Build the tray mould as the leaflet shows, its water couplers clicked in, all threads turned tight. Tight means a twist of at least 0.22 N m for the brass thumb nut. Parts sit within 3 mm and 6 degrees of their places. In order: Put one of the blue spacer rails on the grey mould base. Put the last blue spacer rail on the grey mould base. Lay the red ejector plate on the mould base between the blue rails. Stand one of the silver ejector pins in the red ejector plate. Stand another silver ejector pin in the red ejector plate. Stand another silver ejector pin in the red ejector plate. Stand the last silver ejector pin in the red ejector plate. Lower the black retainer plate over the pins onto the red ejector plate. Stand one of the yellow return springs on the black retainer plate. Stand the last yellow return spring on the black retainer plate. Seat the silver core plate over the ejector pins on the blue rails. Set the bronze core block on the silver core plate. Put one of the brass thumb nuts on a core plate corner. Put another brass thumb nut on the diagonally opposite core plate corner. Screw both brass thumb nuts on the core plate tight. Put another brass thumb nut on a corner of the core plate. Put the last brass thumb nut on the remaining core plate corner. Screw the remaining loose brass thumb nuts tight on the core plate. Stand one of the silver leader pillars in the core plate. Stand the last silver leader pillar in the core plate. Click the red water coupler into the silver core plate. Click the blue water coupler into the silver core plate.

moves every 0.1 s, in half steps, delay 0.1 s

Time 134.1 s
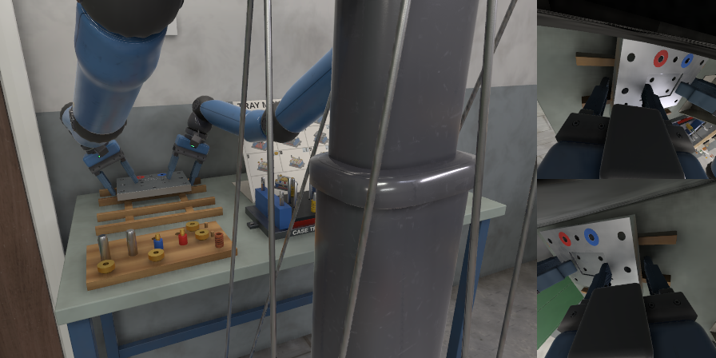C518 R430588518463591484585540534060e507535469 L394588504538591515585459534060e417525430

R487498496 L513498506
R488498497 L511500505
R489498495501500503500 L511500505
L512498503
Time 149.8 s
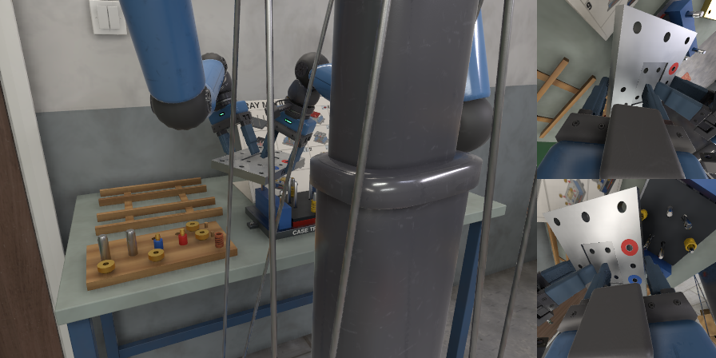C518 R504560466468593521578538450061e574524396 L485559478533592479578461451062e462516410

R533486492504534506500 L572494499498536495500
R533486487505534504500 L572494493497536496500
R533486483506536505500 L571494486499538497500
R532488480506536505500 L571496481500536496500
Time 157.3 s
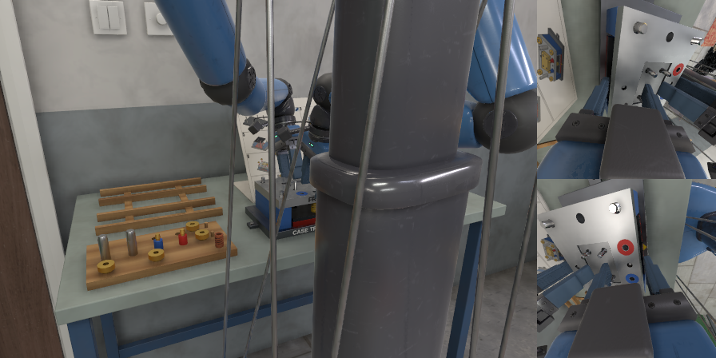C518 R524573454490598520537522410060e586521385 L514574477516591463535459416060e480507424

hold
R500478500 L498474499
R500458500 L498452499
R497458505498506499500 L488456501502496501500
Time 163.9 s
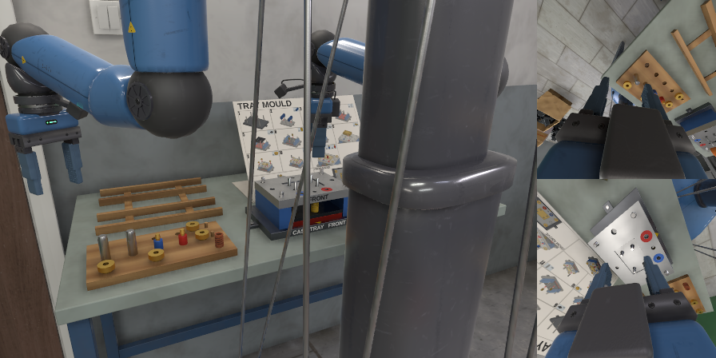C518 R530553467500599511497511401060e580507399 L406553407500600500555500583060e472509364

B477461500
B476459500
B475459500
B475459501
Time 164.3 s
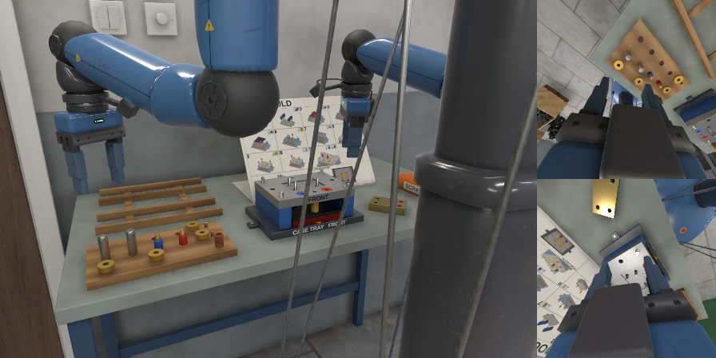C518 R550553466500599511497511401060e600507398 L426553406500600500555500583060e492509363

B477461501
B478463500
B480467499
B483472500
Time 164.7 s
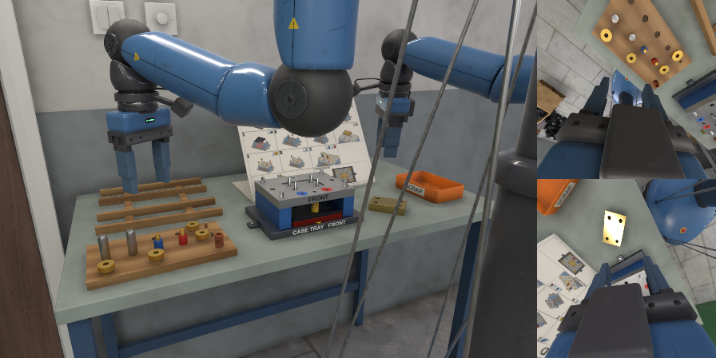C518 R571553465500599511497511401060e620507397 L447552405500600500555500583060e513509362

B487478500
B490484500
B494490500
hold
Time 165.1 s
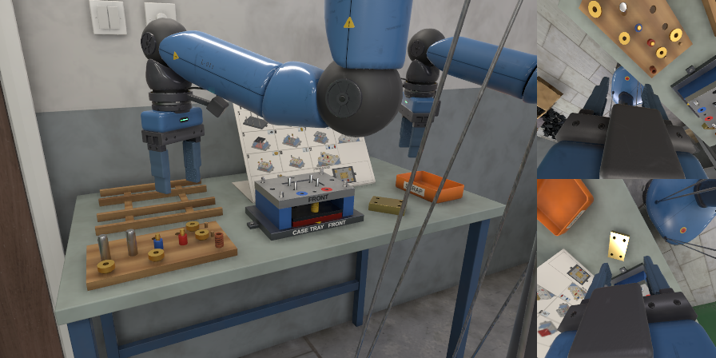C518 R583553464500599511497511401060e632507396 L460552404500600500555500583060e525509361

hold
R495502502500502500516
R490518511497512501500
R488536521494522499500
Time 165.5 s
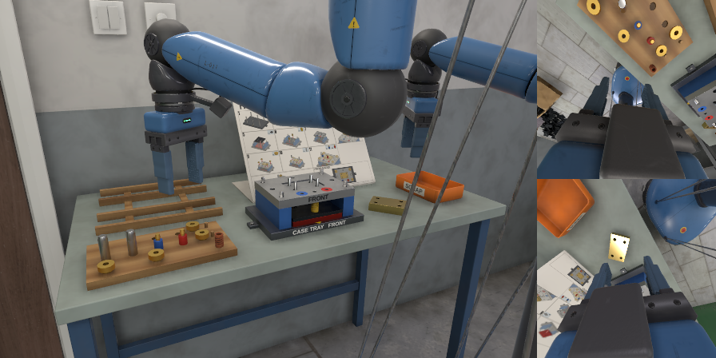C518 R583553465500599511496511401060e633507397 L460553404500600500555500583060e526509361

R486544529493528501500
R485548531493528501500
R483552530493528501500
R480554528493530501500
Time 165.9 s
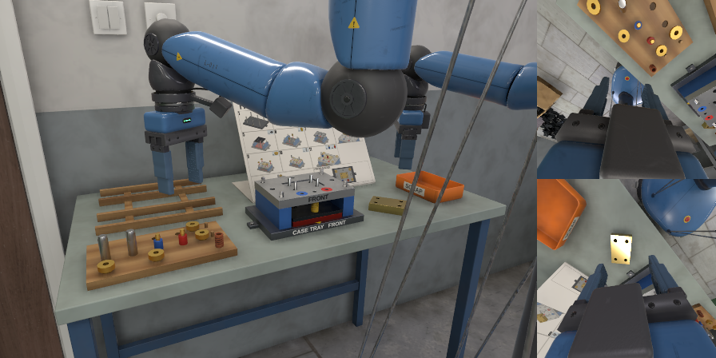C518 R580564471501600505475505403076e626509405 L460552404500600500555500583060e526509361

R481558526495528502500
R485560522496522503500
R491550514496512503500
R497536505499504502500
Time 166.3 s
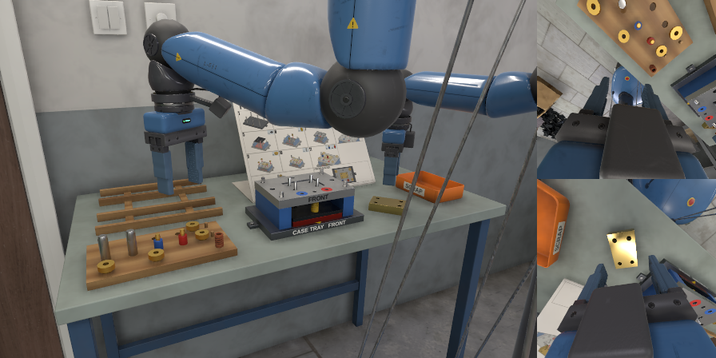C518 R576576476501600501458501409076e622509410 L460553404500600500555500583060e526509361

R500518500
R501506498
R501500498500500500500
hold
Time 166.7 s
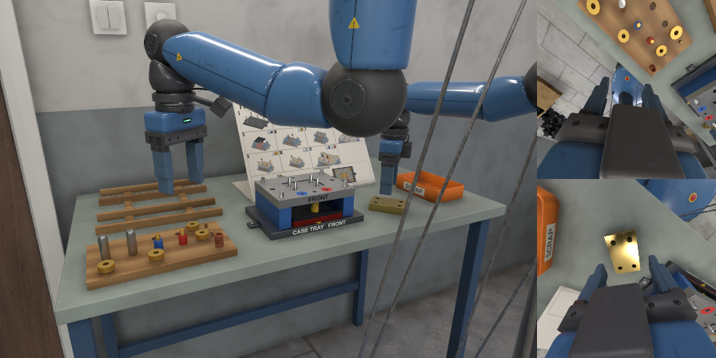C518 R576581477500600500456500410076e621509412 L460552404500600500555500583060e526509361

hold
hold
hold
R502500501
hold
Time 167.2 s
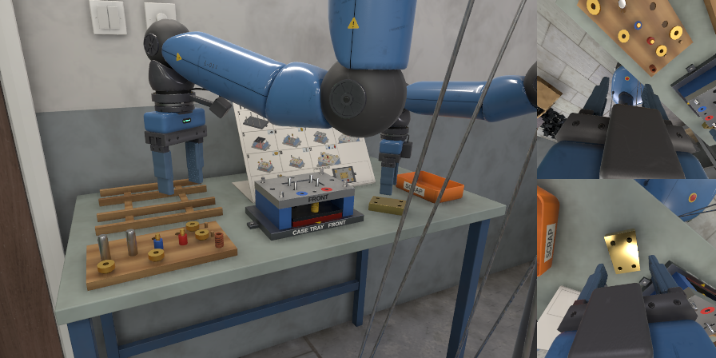C518 R576581476500600500456500410076e621509411 L460553404500600500555500583060e526509361

hold
R500498500
hold
R502514501
R505542503
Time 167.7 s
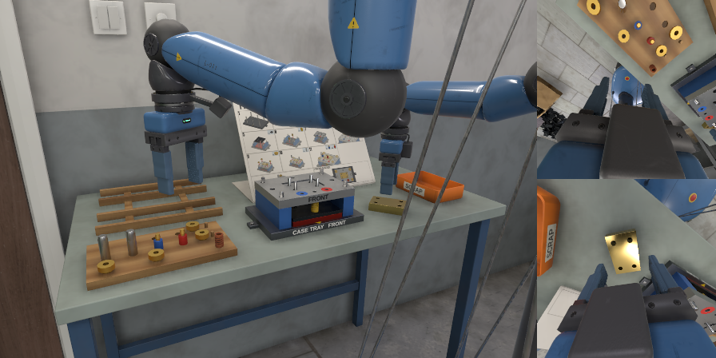C518 R576581477500600500456500410076e621509411 L460553404500600500555500583060e526509361

R507558503
R504554502
R500538500500500500470
R500518500
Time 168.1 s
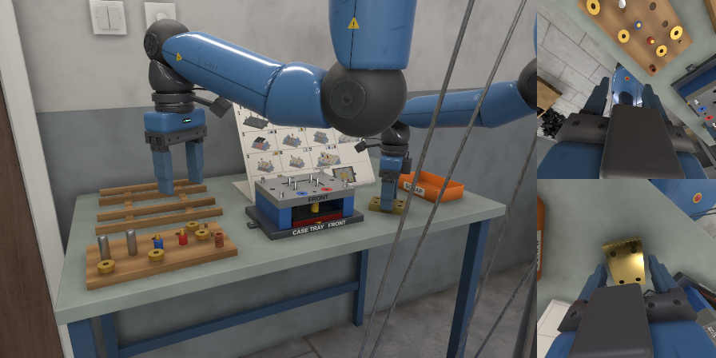C518 R577593477500600500456500410076e619509414 L460553404500600500555500583060e526509361

hold
hold
hold
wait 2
R499468497
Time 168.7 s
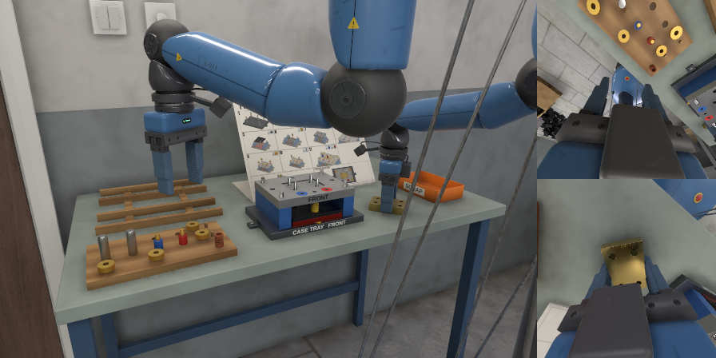C518 R577594477500600500456500410059e619509414 L460553404500600500555500583060e526509361

R495436497500498500500
R480412499502492501500
R467400495502486501500
R447406490500478500500
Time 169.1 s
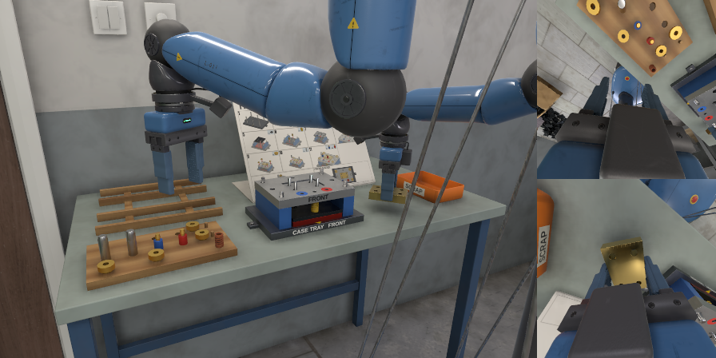C518 R576583477500600500459500409059e621510412 L460553405500600500555500583060e526510361

R428424487500470500500
R418446487500466500500
R416462486500464500500
R416474486499464502500
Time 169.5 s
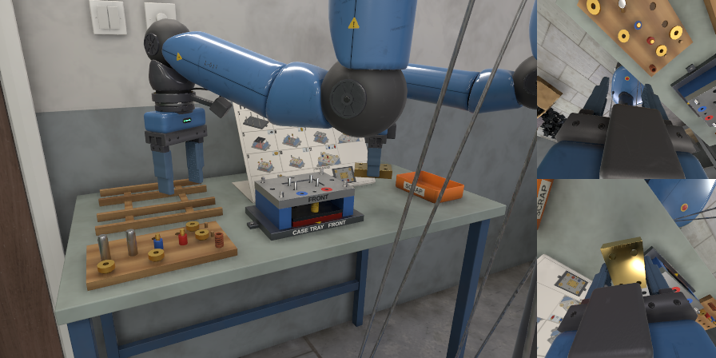C518 R562567474501600500478500402059e617509416 L460552404500600500555500583060e526509361

R417480484499466502500
R415482483501466503500
R415482483501464503500
R417484484500464500500
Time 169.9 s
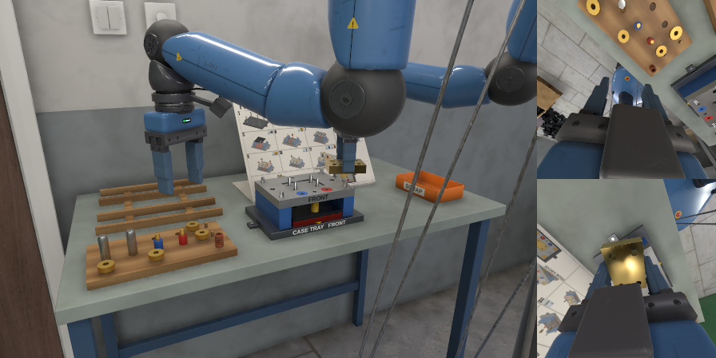C518 R544564471501600500505500400059e607508423 L460553405500600500555500583060e526509361

R418486485500466500500
R425490486499468502500
R437492487499474502500
R460500492502484501500
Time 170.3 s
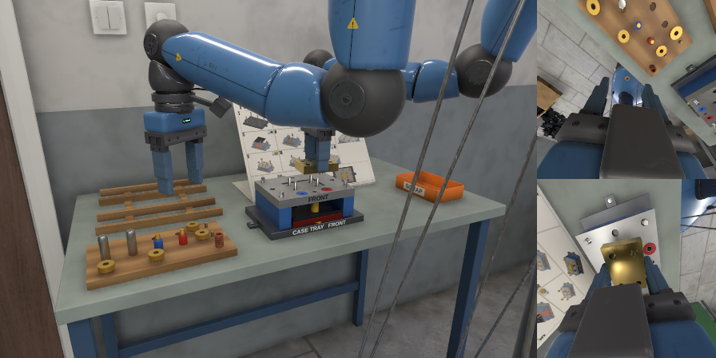C518 R526563467501600500531500405059e595505428 L460553405500600500555500583060e526509361

R482506496502492501500
R497504496
hold
hold
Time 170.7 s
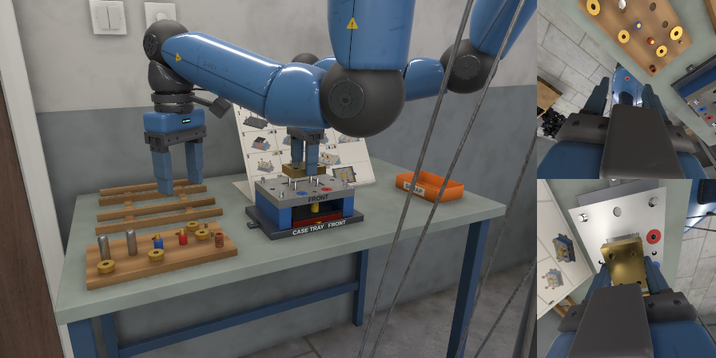C518 R520565466500600500539500408059e591503429 L460553405500600500555500583060e526509361

hold
R498500499
R498508499
R498512499
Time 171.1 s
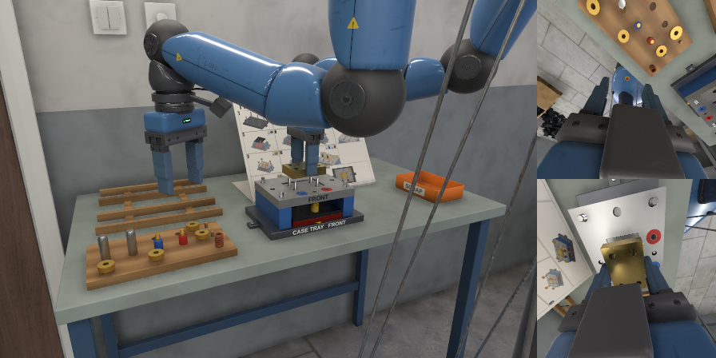C518 R520565466500600500539500408059e591503429 L460553405500600500555500583060e526509361

R500512500
R501514498
R501514498
R501506498
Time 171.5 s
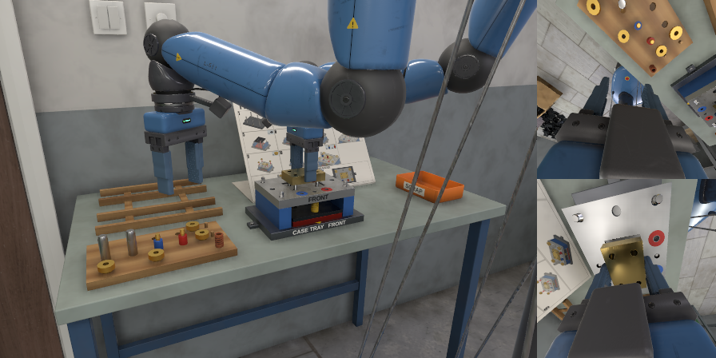C518 R520569466500600500539500408059e590503429 L460553405500600500555500583060e526509361

hold
hold
R500496500
hold
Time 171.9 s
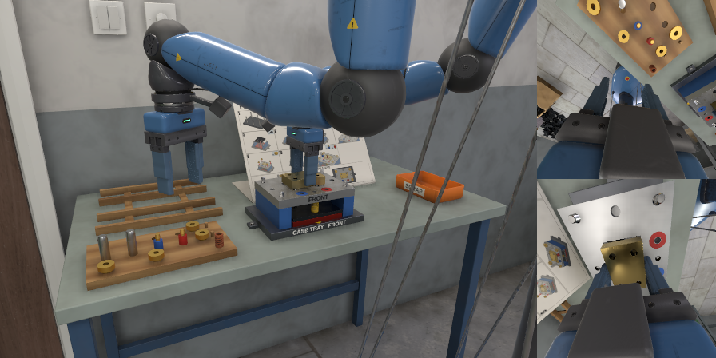C518 R520571466500600500539500408059e590503429 L460553405500600500555500583060e526509361

R498500499
R498504499
R501502498
hold
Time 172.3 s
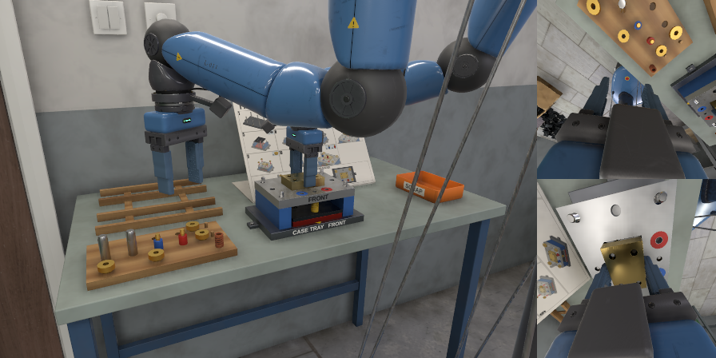C518 R519572466500600501539501408059e590503429 L460552404500600500555500583060e526509361

hold
R501494498
R501488498
R500486500
